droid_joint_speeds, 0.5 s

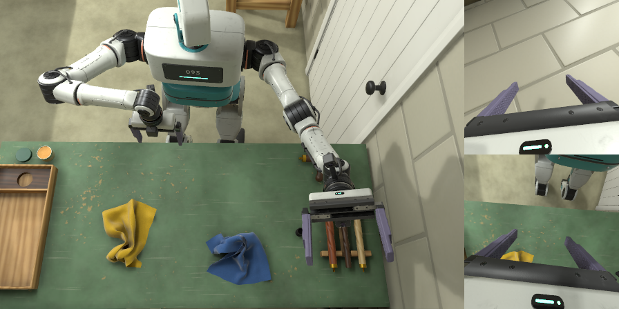R joints 114 32 -85 111 -65 98 -98, 359 -98 203, 0 0 -100, 0 100 0, 128. L joints 105 22 -26 27 -68 15 -96, 776 372 710, 80 -12 58, 8 -95 -30, 128. Torso joints 294. Base. Camera 878 144 1413, -37 1 -93, -7 100 3

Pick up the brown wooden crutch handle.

[0.00, 0.00, 0.00, 0.00, 0.00, 0.00, 0.00, 0.00, -0.01, 0.13, -0.11, 0.18, -0.06, 0.15, 0.08, 0.00, 0.000, 0.000, 0.000, 0.000]
